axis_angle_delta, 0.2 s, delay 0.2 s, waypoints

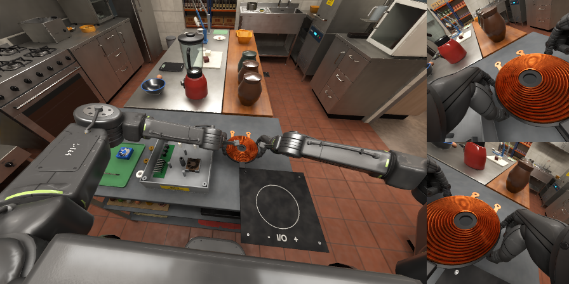R 514 -149 102, -2 29 -96, 100 -3 -3, 33, tips 8 8 104, 11 70 105, 6 36 61, -9 34 54, -18 33 49. L 513 -12 102, -2 -28 -96, -100 -4 4, 33, tips 8 -7 104, 11 -70 105, 5 -37 61, -9 -34 54, -18 -33 49. Base. Head 6 51. Camera 130 7 624, 62 6 -78, 10 -99 0

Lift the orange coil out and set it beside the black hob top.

right position: 1.1 -5.6 0.1; rotation: 0.62 -0.28 0.73 0.5; gripper: 3.2; thumb: 0.5 0.0 0.0; index: 0.2 -0.2 0.0; middle: 0.0 0.0 0.1; ring: 0.0 0.0 0.0; little: 0.0 0.0 0.0
left position: 1.0 -6.1 0.1; rotation: -0.49 -0.04 -0.87 0.9; gripper: 3.2; thumb: 0.5 -0.1 0.0; index: 0.2 0.2 0.0; middle: 0.0 0.0 0.1; ring: 0.0 0.0 0.0; little: 0.0 0.0 0.0
base: 0.0 0.0 0.0
